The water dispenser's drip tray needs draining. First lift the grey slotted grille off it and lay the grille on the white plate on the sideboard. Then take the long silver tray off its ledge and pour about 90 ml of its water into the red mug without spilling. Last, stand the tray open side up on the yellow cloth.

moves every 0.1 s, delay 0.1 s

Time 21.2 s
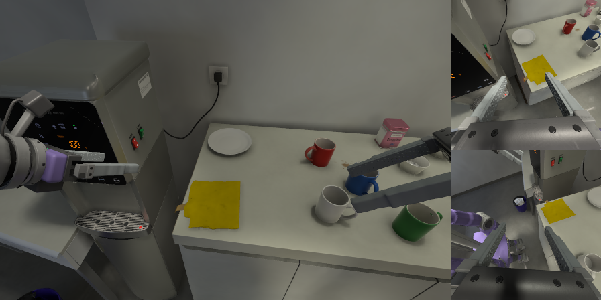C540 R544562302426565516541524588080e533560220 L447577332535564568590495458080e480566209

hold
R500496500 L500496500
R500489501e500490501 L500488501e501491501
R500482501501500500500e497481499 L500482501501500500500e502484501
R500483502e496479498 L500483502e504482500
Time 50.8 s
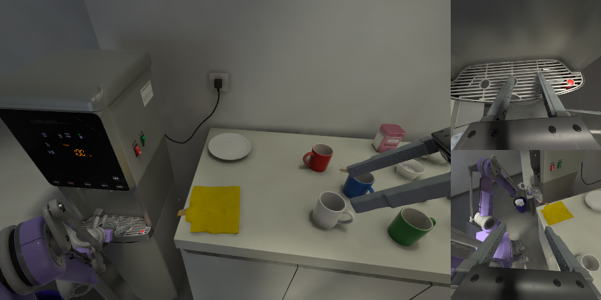C539 R541558299426565517541523588080e528557217 L393699371509571570599497490047e422580284

hold
hold
L500500500500500500496
hold
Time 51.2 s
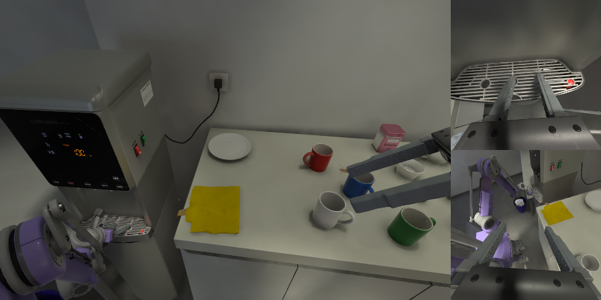C539 R541558299426565517541523588080e528557217 L393699371509571570599497490042e422580284

L500500500500500500496
hold
L500500500500500500496
hold
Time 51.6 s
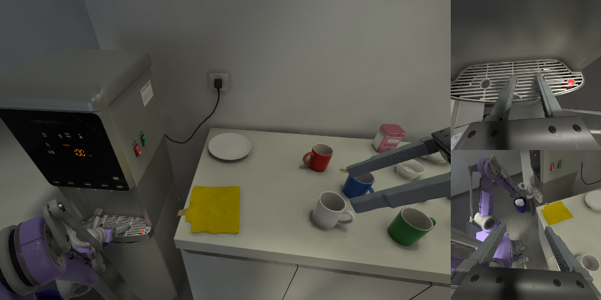C539 R541558299426565517541523588080e528557217 L393699371509571570599497490041e422580284

L500500500500500500505
hold
hold
hold
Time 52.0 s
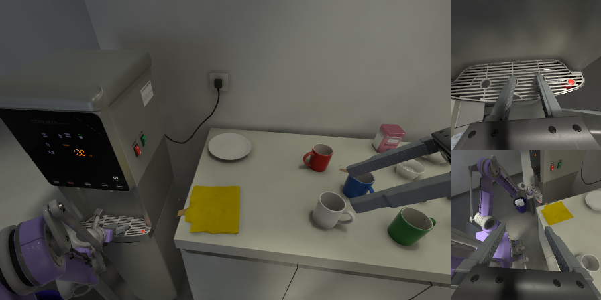C539 R541558299426565517541523588080e528557217 L393699371509571570599498490041e422580284

hold
hold
hold
hold
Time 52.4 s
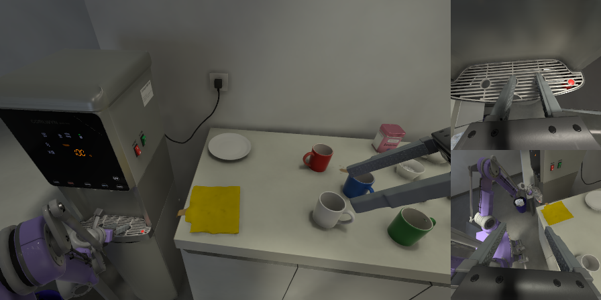C539 R541558299426565517541523588080e528557217 L393699371509571570599498490041e422580284

hold
hold
hold
hold
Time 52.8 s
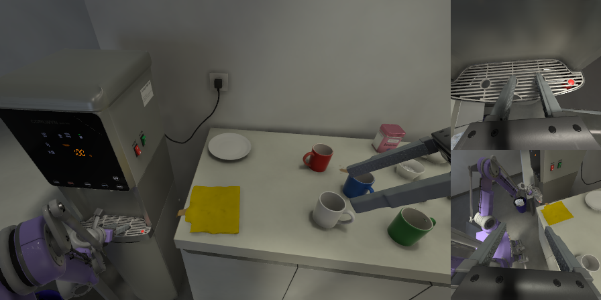C539 R541558299426565517541523588080e528557217 L393699371509571570599498490041e422580284

L500499500
L500498500
L500498500
L500498500
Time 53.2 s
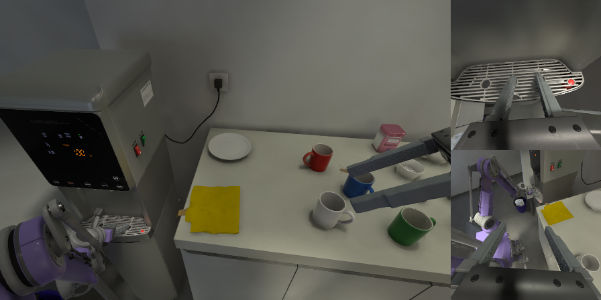C539 R541558299426565517541523588080e528557217 L393698371509571570599497490040e422579284

L500497500
L500497500
L500497500
L500496500
